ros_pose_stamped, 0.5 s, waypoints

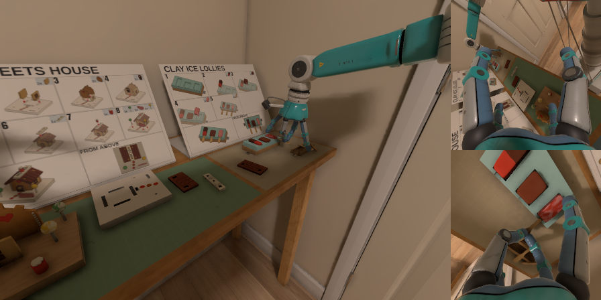R 526 -519 42, 12 2 -99, 16 -99 0, 0, tips 0 -6 123, 75 0 122, 0 7 123, -80 0 121. L 376 117 265, -19 -82 -54, -97 25 -4, 126, tips 0 73 123, 73 0 123, 0 -73 123, -73 0 123. Base. Camera 155 -49 265, 77 -48 -43, -53 -85 0
right_pose: {position: {x: 0.5255, y: -0.5191, z: 0.0417}, orientation: {x: -0.995, y: -0.078, z: -0.061, w: 0.004}}
right_gripper: {position: 0.0000}
right_thumb: {thumb_x: 0.0000, thumb_y: -0.0058, thumb_z: 0.1225}
right_index: {index_x: 0.0755, index_y: 0.0000, index_z: 0.1222}
right_middle: {middle_x: 0.0000, middle_y: 0.0069, middle_z: 0.1226}
right_ring: {ring_x: -0.0799, ring_y: 0.0000, ring_z: 0.1206}
left_pose: {position: {x: 0.3759, y: 0.1174, z: 0.2649}, orientation: {x: 0.529, y: -0.700, z: 0.305, w: 0.369}}
left_gripper: {position: 0.1261}
left_thumb: {thumb_x: 0.0000, thumb_y: 0.0727, thumb_z: 0.1231}
left_index: {index_x: 0.0728, index_y: 0.0000, index_z: 0.1231}
left_middle: {middle_x: 0.0000, middle_y: -0.0728, middle_z: 0.1231}
left_ring: {ring_x: -0.0728, ring_y: 0.0000, ring_z: 0.1231}
base: {forward: 0.0000, left: 0.0000, turn_left: 0.000}

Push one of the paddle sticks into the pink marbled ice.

right_pose: {position: {x: 0.5326, y: -0.5164, z: 0.0417}, orientation: {x: -0.995, y: -0.078, z: -0.061, w: 0.004}}
right_thumb: {thumb_x: 0.0000, thumb_y: 0.0162, thumb_z: 0.1055}
right_index: {index_x: 0.0758, index_y: 0.0000, index_z: 0.1215}
right_middle: {middle_x: 0.0000, middle_y: -0.0241, middle_z: 0.0956}
right_ring: {ring_x: -0.0859, ring_y: 0.0000, ring_z: 0.1166}
left_pose: {position: {x: 0.3760, y: 0.1174, z: 0.2649}, orientation: {x: 0.529, y: -0.701, z: 0.305, w: 0.369}}
